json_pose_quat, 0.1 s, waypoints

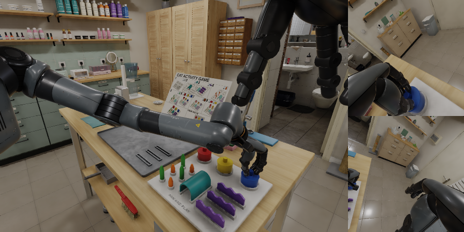R 649 -169 1264, 0 -1 -100, 100 0 0, 96, tips 17 -13 122, 29 106 123, 6 107 125, -18 107 121. L 792 95 932, 1 0 -100, -97 -25 -1, 17, tips 17 -29 123, 25 -63 125, 6 -62 125, -13 -42 57. Camera 493 -353 1319, 11 92 -38, 99 -12 -1
{"right": {"position": [0.649, -0.169, 1.264], "rotation": [0.002, 0.708, 0.707, -0.002], "gripper": 0.096, "thumb": [0.017, -0.013, 0.122], "index": [0.029, 0.106, 0.123], "middle": [0.006, 0.107, 0.125], "ring": [-0.018, 0.107, 0.121]}, "left": {"position": [0.792, 0.095, 0.932], "rotation": [0.003, -0.792, 0.610, -0.007], "gripper": 0.017, "thumb": [0.017, -0.029, 0.123], "index": [0.025, -0.063, 0.125], "middle": [0.006, -0.062, 0.125], "ring": [-0.013, -0.042, 0.057]}}

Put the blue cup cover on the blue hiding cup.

{"right": {"position": [0.649, -0.168, 1.264], "rotation": [0.002, 0.709, 0.705, -0.002]}, "left": {"position": [0.793, 0.096, 0.933], "rotation": [0.002, -0.791, 0.611, -0.008], "gripper": 0.022, "thumb": [0.017, -0.027, 0.123], "index": [0.026, -0.066, 0.125], "middle": [0.006, -0.066, 0.125], "ring": [-0.013, -0.040, 0.065]}}
